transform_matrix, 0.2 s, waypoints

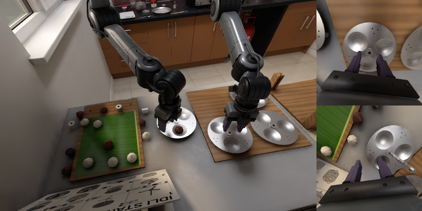R 411 -71 97, -6 -6 -100, -66 75 0, 47. L 470 186 64, 0 0 -100, 29 96 0, 45. Base. Camera 755 -148 587, -67 10 -74, 20 98 -5
right matrix: -0.751 -0.658 -0.062 0.411 -0.655 0.753 -0.061 -0.071 0.087 -0.005 -0.996 0.097; gripper: 0.047
left matrix: -0.958 0.287 0.001 0.470 0.287 0.958 -0.003 0.186 -0.001 -0.002 -1.000 0.064; gripper: 0.045
base: 0.000 0.000 0.000

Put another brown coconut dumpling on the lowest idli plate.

right matrix: -0.131 -0.991 -0.040 0.343 -0.942 0.137 -0.307 -0.155 0.310 -0.003 -0.951 0.064; gripper: 0.054
left matrix: -0.958 0.287 0.001 0.470 0.287 0.958 -0.002 0.185 -0.001 -0.002 -1.000 0.063
